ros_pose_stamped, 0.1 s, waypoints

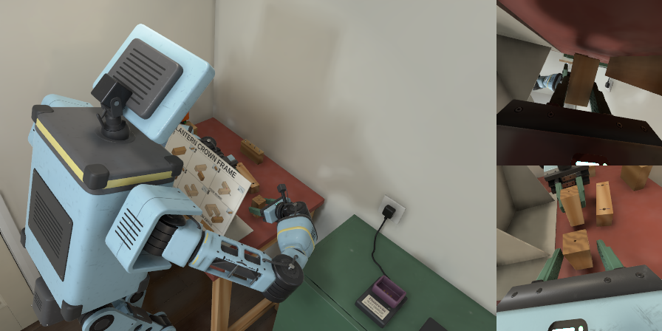R 513 -148 49, 1 87 -50, 100 -1 0, 64. L 515 -24 64, -1 -96 -26, 100 -1 0, 37. Base. Camera -239 -782 1072, 55 52 -65, 73 -67 8
right_pose: {position: {x: 0.5128, y: -0.1482, z: 0.0491}, orientation: {x: -0.615, y: -0.610, z: -0.354, w: 0.352}}
right_gripper: {position: 0.0642}
left_pose: {position: {x: 0.5148, y: -0.0237, z: 0.0639}, orientation: {x: 0.565, y: 0.559, z: -0.432, w: 0.426}}
left_gripper: {position: 0.0372}
base: {forward: 0.0000, left: 0.0000, turn_left: 0.000}

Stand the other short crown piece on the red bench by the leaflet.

right_pose: {position: {x: 0.5123, y: -0.1482, z: 0.0487}, orientation: {x: -0.615, y: -0.610, z: -0.359, w: 0.349}}
left_pose: {position: {x: 0.5146, y: -0.0232, z: 0.0496}, orientation: {x: 0.565, y: 0.558, z: -0.432, w: 0.427}}
left_gripper: {position: 0.0273}
base: {forward: -0.0006, left: 0.0002, turn_left: 0.000}
